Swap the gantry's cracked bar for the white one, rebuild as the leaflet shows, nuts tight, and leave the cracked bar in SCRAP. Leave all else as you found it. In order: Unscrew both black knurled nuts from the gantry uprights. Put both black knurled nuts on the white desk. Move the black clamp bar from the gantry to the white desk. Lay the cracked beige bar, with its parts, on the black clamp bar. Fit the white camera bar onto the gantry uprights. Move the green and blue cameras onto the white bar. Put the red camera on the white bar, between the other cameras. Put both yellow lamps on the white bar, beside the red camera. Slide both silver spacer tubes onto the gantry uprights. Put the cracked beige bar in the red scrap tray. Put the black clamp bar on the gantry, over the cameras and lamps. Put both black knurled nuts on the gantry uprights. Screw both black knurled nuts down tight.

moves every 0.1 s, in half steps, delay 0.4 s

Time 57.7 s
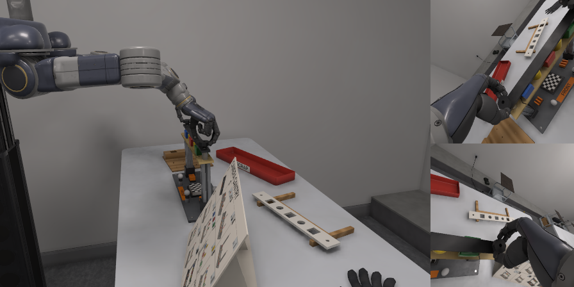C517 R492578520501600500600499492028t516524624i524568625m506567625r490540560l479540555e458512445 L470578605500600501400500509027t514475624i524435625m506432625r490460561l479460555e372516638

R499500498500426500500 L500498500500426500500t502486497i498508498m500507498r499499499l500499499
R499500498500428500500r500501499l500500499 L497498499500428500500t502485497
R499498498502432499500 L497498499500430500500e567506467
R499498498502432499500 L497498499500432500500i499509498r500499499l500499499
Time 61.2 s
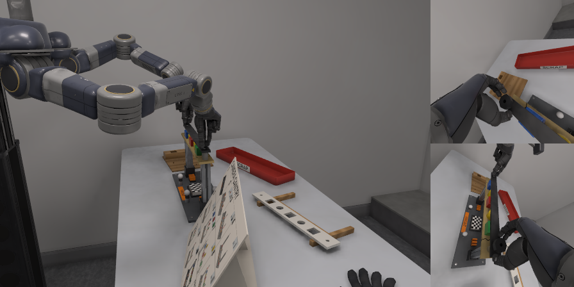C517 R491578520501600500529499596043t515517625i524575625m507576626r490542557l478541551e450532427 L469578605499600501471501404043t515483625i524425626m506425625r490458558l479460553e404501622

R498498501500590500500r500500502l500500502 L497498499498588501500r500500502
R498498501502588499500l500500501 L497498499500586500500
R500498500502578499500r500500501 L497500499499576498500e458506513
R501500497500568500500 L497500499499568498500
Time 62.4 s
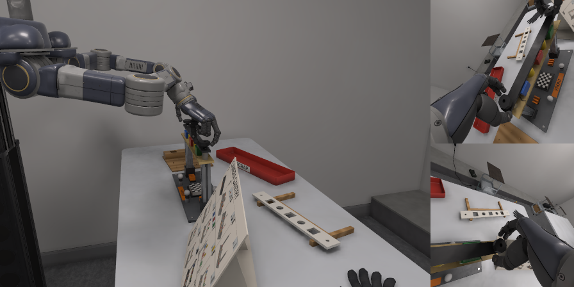C517 R492578521500600500592500460045t515517625i524576625m507577626r490540566l479539559e458528451 L469578605500600500408500540044t515483625i524423626m507424625r490460566l479461559e372515638

R498498497500516500500 L498498497500518500500
hold
hold
hold
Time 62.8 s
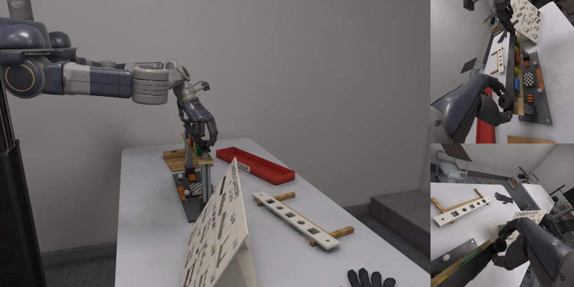C517 R491578521500600500567500426045t515517625i524576625m507577626r490540566l479539559e460525464 L469578605501600500433500574044t515483625i524423626m507424625r490460566l479461559e377528636

hold
hold
hold
R499498496 L499498496
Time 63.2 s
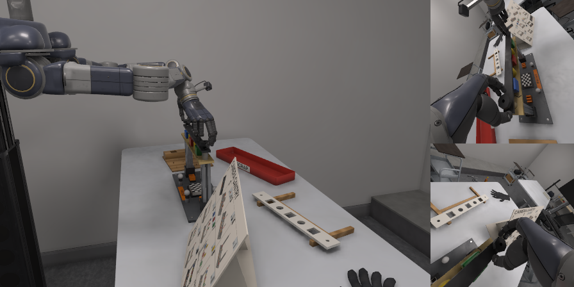C517 R491578521500600500562500421045t515517625i524576625m507577626r490540566l479539559e460523466 L469578605501600500439500579044t515483625i524423626m507424625r490460566l479461559e379529635

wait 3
R499500498500498500500t500506500i500495500m500494500e500492500 L499498498500498500500t500494500i499507500m500505500
R498500497500496500500e501484497 L499498498500496500500
R498498497500496500500t500506500i500495500m500494500e501484497 L496500498500494500500t500494500i499508500m500505500
R498498497500496500500t500505500i500494500m500494500e501486497 L496500498500494500500t500495500i500508500m500505500
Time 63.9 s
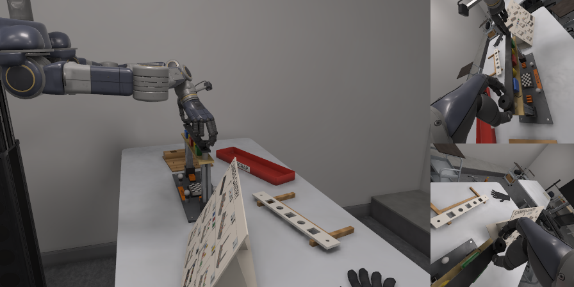C517 R492578520500600500562500421045t515517625i524576625m507577626r490540566l479539559e460523466 L470578605501600500439500579044t515483625i524423626m507424625r490460566l479461559e379529635

R498500497500494500500t500505500i500495500m500494500e501490497 L498498497502494499500t500495500i500503500m500505500
R499498498500494500500t500505500i500494500m500494500e501492497 L499498498503494501500t500494500i500502499m500506500
R497498499500492500500t500502499i500499500m500498499 L499498498500492500500t500495498i500506498m500502499
R496500498500486500500t500509498i499496499m500496498r500500499 L498498497500488500500t501489497i499510498m500504498r500500498l500500499
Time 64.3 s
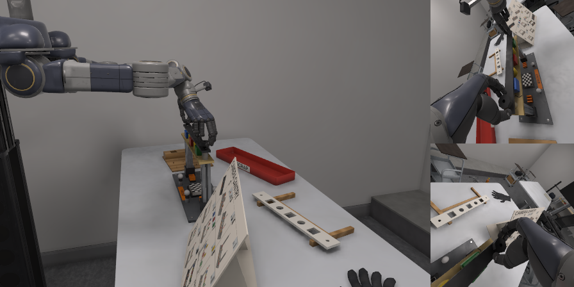C517 R492578520500600500563500423034t515522625i524571625m507571626r490540566l479539559e460520465 L470578605501600500437500577034t515478625i524430626m506428625r490460566l479461559e378529636

R499500498502474499500t500515496i499494498m499493497r500500497l500500497 L497498499500474500500t502483495i499511497m499507497r500500497l500500497
R498498497502460499500t500519495i499491497m499491496l501500497 L497498499500460500500t502486497i499508498m499505498e478478507
R498498497500444500500r500500497 L496496498502444499500t503486497i498509498r500500497
R498498497500432500500m500490497r500500497l501501498 L498496497502432499500t504486497i498509498m500505498r500500497l501499498
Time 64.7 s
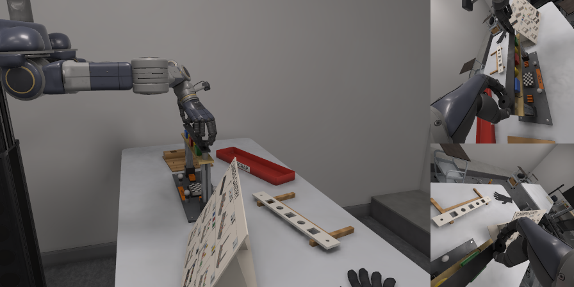C517 R492578520500600500567500426029t516524625i524567626m507568626r490540566l479539559e460518465 L470578605500600500433500574029t515476625i524432626m507431626r490460566l479461559e378529636

R498498497500428500500l501501498 L498496497500426500500t504484496i498511497m500506498l501499498
R498498497500428500500t500518495m500491497r500500497l500500498 L498498497500426500500r500500497l501499498
R498498497500428500500r500500497l500500498 L498498497500428500500t503483496l500500498e516480499
R499498498500426500500 L498498497500426500500m500506498r500499497l500500498
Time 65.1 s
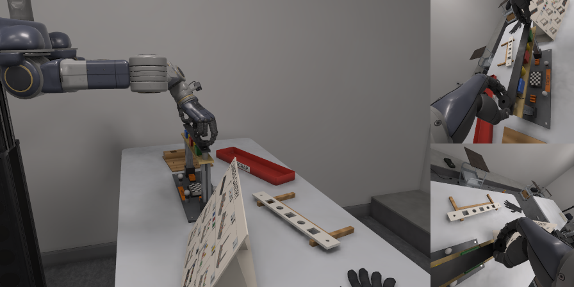C517 R492578521500600500586500449027t516525624i524566625m506567625r490540563l479539557e460517457 L470578605500600501414500552027t514475624i525433626m506432625r490460563l479461556e373525637

R497498499500422500500r499501497l500501498 L499498498499420498500e546492489
R496498498503420501500 L499498498502418499500t504482495i498512497m500507498l500499498
R498498497503422501500e476504446 L499496498502420499500r499499498
R499498498500424500500r500501498l500501499 L499496498500422500500
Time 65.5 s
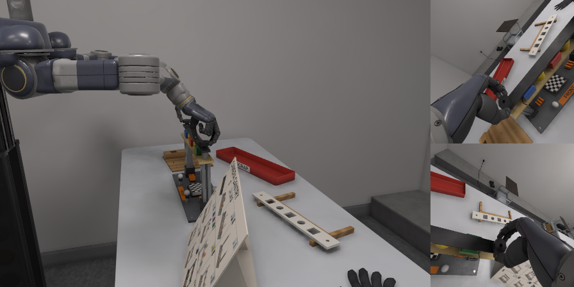C517 R492578520500600499600500501027t516525624i524566625m506567626r491540560l479540554e457516442 L469578605500600501400500501027t514475624i524433626m506432625r490460559l479460554e372516638

R499498498500426500500 L500498500500424500500r499499499l500499499e574506470
R499498498502428499500 L497498499500426500500
R499498498502428499500 L497498499500428500500e568508465
R497498499500424500500t499518495r500502499 L497498499500426500500
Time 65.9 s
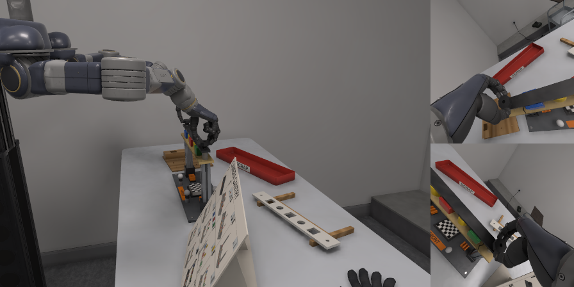C517 R491578520500600500583500556027t516525624i524567625m506567626r490541557l479541552e452517429 L469578605500600502417501445027t514475624i524433626m506432625r490459557l479459552e383516635

R497498499500420500500 L497498499500422500500e564510455
R498498501500418500500e507524524 L497498499500420500500e563484451
R498498501500420500500e523530559 L497498499501422502500e558456447
R497498499499428498500 L496498498500430500500e549450451
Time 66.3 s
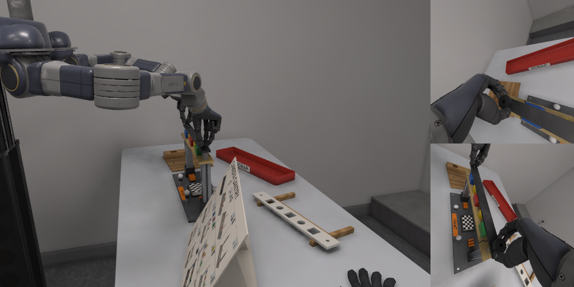C517 R492578520500600500542500591027t516525624i524567625m506567626r490542556l478542551e450521425 L470578605500600501459501409027t515475624i524433626m506433625r490458556l478458551e397518629

R496498501500448500500 L497498499500450500500e532466465
R496498501497468499500 L497496499500470500500e519478475
L496498501500486500500
R497498499500496500500
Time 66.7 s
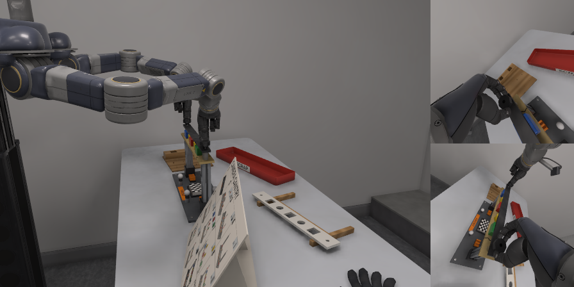C517 R492578520500600501485499599027t516525624i524567625m506567626r490543555l478542551e453529433 L470578605499600501516501401027t515475624i524433626m506432625r490458556l478458551e410514619

R497498499
L497498499
hold
hold
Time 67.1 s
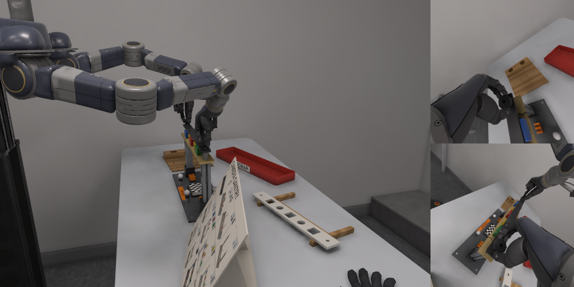C517 R492578520500600500459500591027t516525624i524566625m506567626r490543555l478542551e455530440 L470578605499600501542501409027t515475624i524433626m506432625r490458556l478458551e415509614

R496498501 L496496501
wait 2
R496498501500502500500t498516496 L496496501500502500500t503484496i498511497m500506498r500499500
R496498501500508500500t499507499i499497500m500496499 L496496501500508500500t501493499i499505499m500503499
R497498499500524500500t500499500i500501500m500501500 L497496499502524499500t500501500i500499500m500499500r500501500
R497498499500542500500t501499500i500502500m500502500 L497496499500542500500t499502500i500498500m500498500r500501500
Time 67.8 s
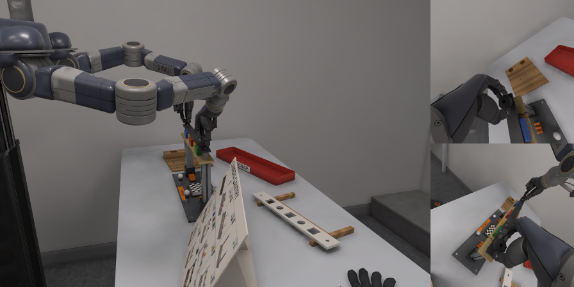C517 R492578520500600501459500591027t516525624i524566625m506567626r490543555l478542551e455530440 L470578605499600501541501409027t515475624i524433626m506432625r490458556l478458551e414509614

R496498498500564500500t501498500i500503500m500503500e480492451 L497498499500564500500t499502500i500497500m500496500e469476525
R497498499499584498500t501497500i500504500m500504500 L497498499500584500500t499503500i500497500m500496500
R497498499502586499500t501494500i500508500m500507500r500499502l500499501 L496498498500586500500t499507499i500491499m500493500r500501502l500501501
R496498501502580499500r500498506l501498505e490458471 L497500499500578500500i500493499r500501506l501502505e446480538
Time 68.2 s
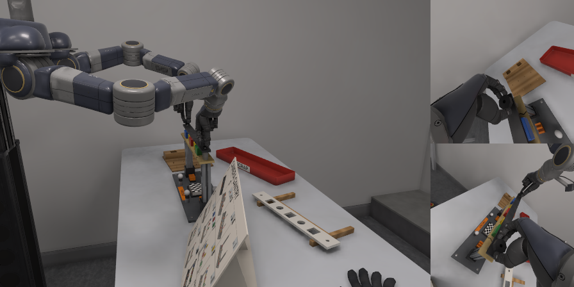C517 R492578521500600500471500596029t514523625i524567625m506568626r490543555l478542551e455530437 L469578605499600501529501404030t516476625i524432626m506432625r490458556l478458551e413508615

R498498501500574500500t500497500r500498504l500499503 L498500501499574498500t500503500i499496499r500501505l500502504
R498498501501572502500r500497504l501498504e504466502 L498500501498572501500l501503504
R496500501501574502500r500498504l501498503 L497500499498572501500r500500502l501502503e434516539
R497500499500574500500 L499498498500572500500r500500502
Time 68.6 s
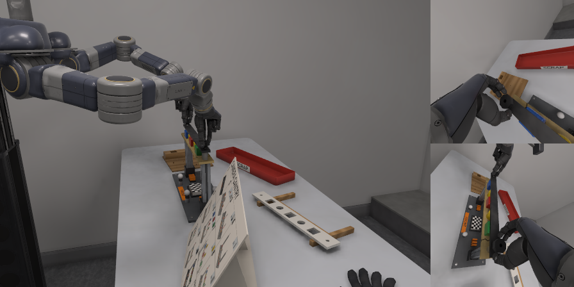C517 R491578520501600500529500596040t515519625i524573625m506574626r490543556l478541552e450527427 L469578605499600502471501404040t515481624i524425626m506426625r490459557l478459551e404503623

R500498500500576500500l500500502 L497498499499574498500r500500502
R500496500502582499500r500500502 L497498499500580500500r500500502l500500501
R498498501502582499500l500501501 L497500499498580501500r500500502e451502516
R500498500500576500500l500500501 L498498501498574501500r500500502l500499501
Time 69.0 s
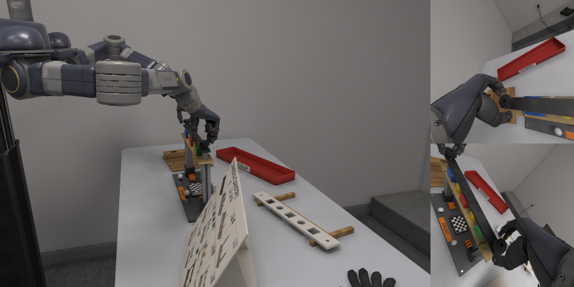C517 R491578520500600500574500567044t515517625i524577625m506576626r490539563l479538557e451518426 L469578605499600501425500433044t515483625i524423625m506424625r490460562l479462557e390502630

R499500498498568501500r500501501l500500501e522502569 L500498500499568498500r500500502
R499500498500564500500 L499498498499564498500l500499501
R499500498500566500500 L499498498502564499500
R496500498500568500500e512508569 L499500498502568499500l500500501e496592505
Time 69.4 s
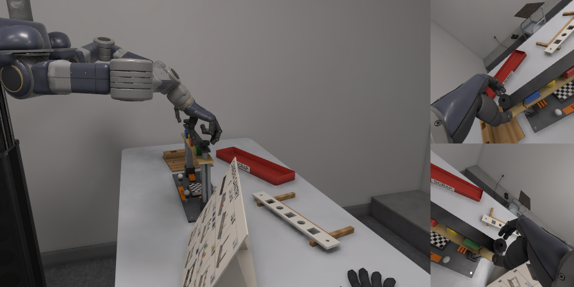C517 R491578521500600501599500515044t515517625i524577625m506576626r490539565l479539559e455518436 L469578605499600501401499486044t515483625i524423625m506424625r490460565l479462558e377503636

R497500499500560500500 L497500499500564500500
R499498498500544500500 L496500498500548500500
R498498497500528500500 L498498497500530500500
R497500495500514500500
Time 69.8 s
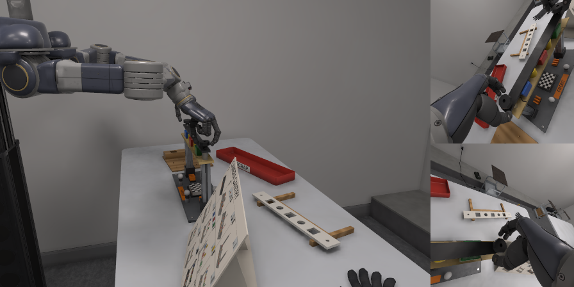C517 R491578521500600500596500471044t515517625i524577625m506576626r490540566l478539559e459520450 L469578605500600501404500528044t515483625i524423625m506424625r490460566l479461559e372510638

R498500497
hold
hold
hold
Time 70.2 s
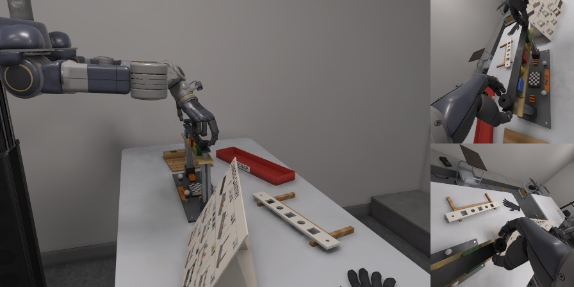C517 R491578521500600500579500439044t515517625i524577625m506576626r490540566l478539559e460521459 L469578605500600500421500561044t515483625i524423625m506424625r490460566l479461560e374523637

hold
R499498496
L499498496
R499500496
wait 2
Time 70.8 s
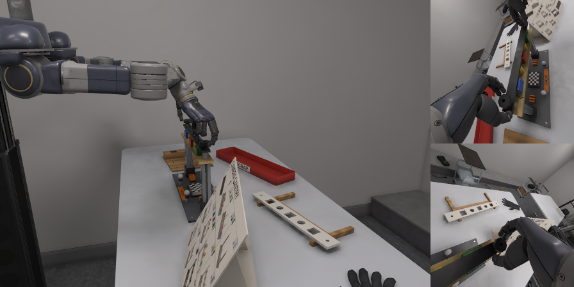C517 R491578521500600500579500439044t515517625i524577625m506576626r490540566l478539559e460521460 L469578605500600500421500561044t515483625i524423625m506424625r490460566l479461560e374523637

R499498498500498500500t500503499i499498500m500497499 Lt500497500i500502500m500503500
R499498498500496500500t500506499i499495500m500494499 L499498498500496500500t500494500i500504500m500505500
R498498497500494500500t500505500 L499498498500494500500i500504500m500505500
R498498497500494500500i500495500m500495500 L496498498502494499500t500495500i500504500m500505500
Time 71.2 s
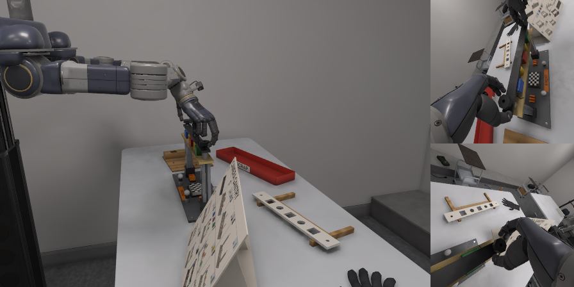C517 R492578520500600500579500439044t515517625i524577625m506576626r490540566l478539559e460521460 L469578605500600500421500561044t515483625i524423625m506424625r490460566l479461560e374523637

R499498498500494500500t499503500i500496500m500496500 L498498497502496499500t500495500i500504500m500505500
R497500499500494500500t499504500i500496500m500496500 L498498497500494500500t500495500i500504500m500501500
R496500498500492500500t500504500i500496500m501500500 L499500498500492500500t500495500i500504501m500499500
R496500498500488500500t500499500i500495500m500501500 L497500499500488500500t500499499i500499500m500501499
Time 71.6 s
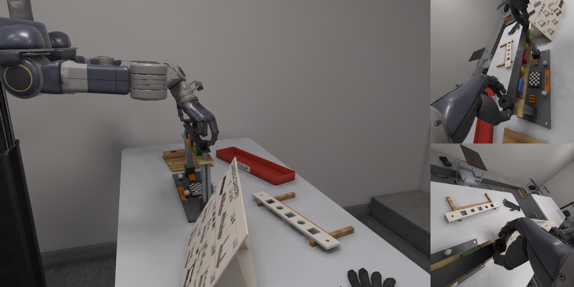C517 R492578520500600500581500441036t516522624i523573625m506572625r490540566l478539559e460521459 L470578605500600500419500559036t515478625i524427625m506428625r490460566l479461560e374523637

R499498498500474500500t500505499i500498499m500497499e499492477 L498498497500474500500t501493498i500503499m500506498r500500499l500500499e494476502
R499500498500460500500t500511497i499495498m499493498r500500497l501501498 L498498497500460500500t501487497i499507498m500509498r500500497l501500497
R498498497500448500500t500510498i500498499m500495499e493490450 L498498497500446500500t502482495i499509498m500509498
R497498495500440500500t500510498i500497500m500495499l501501497 L498498497500438500500m500507498r500500497e505442497
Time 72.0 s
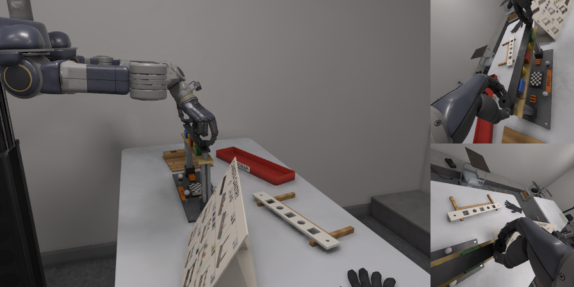C517 R492578520500600500583500445030t515524625i523569625m506569625r490540566l478539559e460521458 L470578605501600501416500555030t515475625i524430626m506429626r490460566l479461560e373522638

R498498497502436499500t499511497i500496499m500494498r500500497l501500498e487490437 L498498497500436500500i499509498m500508498r500500497l501499497e517462493
R498498497503434501500t499512497i499494499m500493498l500500498 L497498495500432500500
R499498498501432502500t499514496i499493498m500492497r500500497l500500498 L498498497500430500500t503484496r500500497
R499498498500428500500r500500497l500500498 L499498498500424500500r500500497l500500498
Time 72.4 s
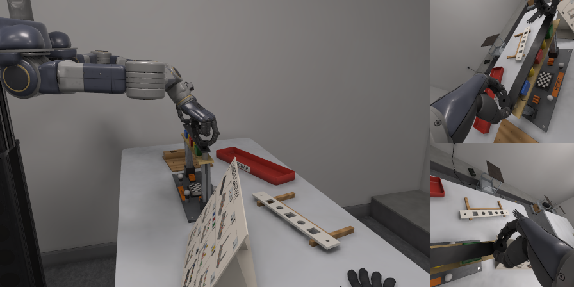C517 R491578521500600499595500470028t516526624i523567625m506569625r490540564l479540558e459519451 L469578605500600501404500529027t514473624i524430625m506432625r490460564l479461557e372514638

R498498497500420500500t499516496i499492498m500491497l500500498e476496442 L501498497500416500500e564502481
R498500497501416502500r499501497l500501498e478484452 L501498497500414500500t504484495r500499497l500500498
R501498497501420502500 L499498498500418500500
R501498497503426501500 L499498498500422500500e570508468
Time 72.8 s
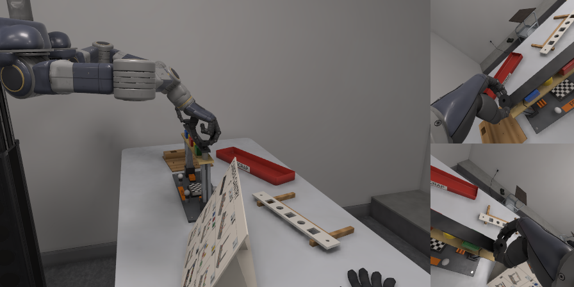C517 R491578521500600500598501519027t516526624i524567625m506568625r491540561l479540555e456518437 L469578605500600501402500481026t514473624i524430625m506431625r490460561l479460555e376507637

R499498498503428501500t498516496r500501499l500501498 L499498498500424500500i498509498r500499499l500499499
R499498498500428500500 L497498499500424500500e564514462
R500498500500426500500 L497500499500424500500
R500500500500426500500t500516496i499494499r500501499 L499500498500426500500t501483496r499499499l500499499e558516457
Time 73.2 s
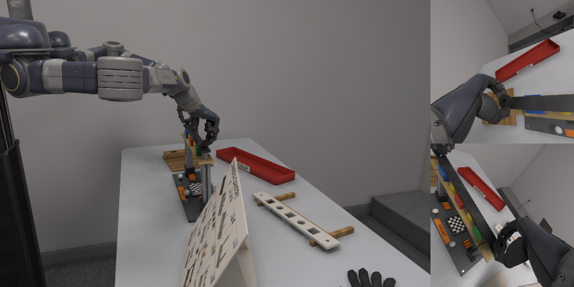C517 R491578520499600499570501571026t516526624i524567625m506568625r490541558l479541553e451517427 L469578605500600501431500428027t515473624i524431625m506432625r490459558l479460552e390508632

R497500499500434500500e515526538 L499500498498434501500
R497498499500452500500 L497498499498454501500
R497498499500472500500 L496498501500472500500
R496496501500488500500 L496496501e511498491
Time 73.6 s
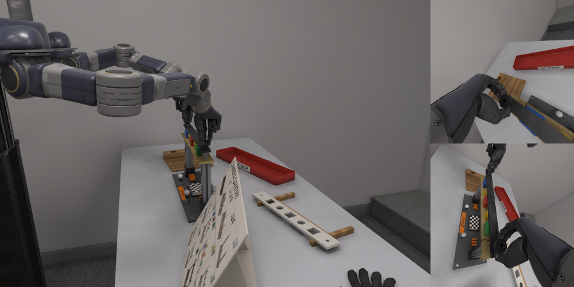C517 R492578520500600499523501597026t514526624i524566625m506568625r490542557l478542551e451525427 L469578605500600501481501402027t517473624i524430625m506432625r490459557l479459551e403511625

R497492499 L497492499e504488495
R497490499 L497490499500500500500e502486496
R497490499 L497488499e504480492
R498490501 L500488500e506478491
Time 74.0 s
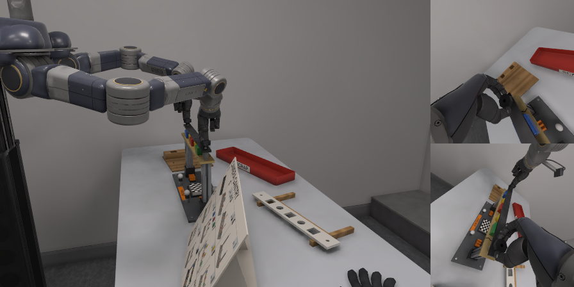C517 R492578520500600500487500599026t514526624i524566625m506568625r490542556l478542551e453529433 L470578605500600500518500402027t516473624i523430625m506432625r490458556l478458551e410513619

R497492499 Le502488496
Rt502516496r500501500 L497496499
hold
Lt500484495r500499499
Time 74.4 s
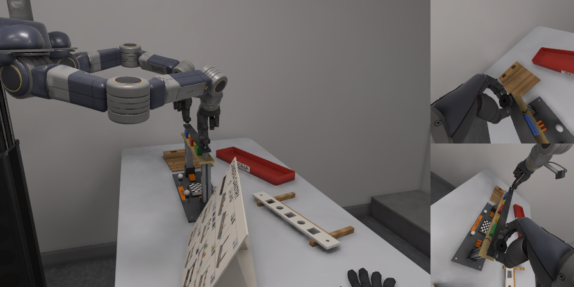C517 R492576520500600500485500599026t514526624i524566625m506568625r490542556l478542551e453528433 L469576605500600500519500402027t516473624i523430625m506432625r490458556l478458551e410509619

hold
hold
hold
hold
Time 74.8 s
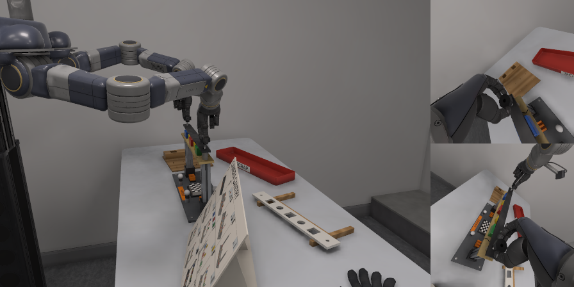C517 R491575520500600500485500599026t515526624i524566625m506568625r490543556l478542551e453528433 L469575605500600500519500402027t516473624i523430625m506432625r490458556l478458551e410507618

hold
R489488502500504500500e499488498 L489488495500504500500e502486499
R478480503500510500500e495482489 L481480489500510500500
R459488503500518500500e489488476 L465488480500520500500
R443502504500526500500e483492463 L452502472500528500500
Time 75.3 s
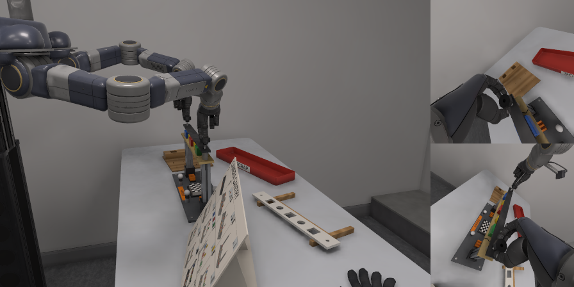C517 R491575520500600500485500599026t515526624i524566625m506568625r490543556l478542551e453528433 L469575605500600500519500402027t515473624i523430625m506432626r490457556l478458551e410507618

R441512505499534498500 L450514471500534500500
R445524503500536500500 L453524473500536500500
R453538505500536500500 L461538478500536500500
R462550504500536500500 L468550480500536500500
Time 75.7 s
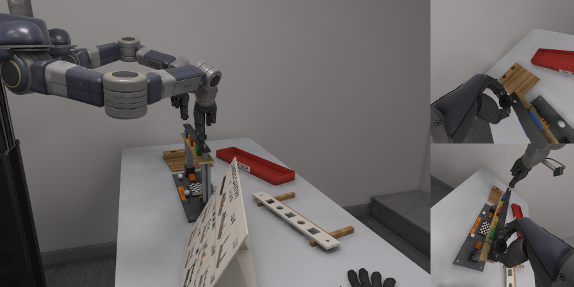C517 R487573521499600500493500600026t515526624i524566625m506568625r490543556l478542551e452525430 L466573603499600500511500401027t515473624i523430625m506432626r490457556l478458551e408504620

R469556504500534500500 L475558483498536501500e486518514
R472562502500536500500 L478562488498536501500e488518511
R472564502502536499500 L478562488500536500500e489522509
R473562503502536499500 L478562488500536500500e489522509
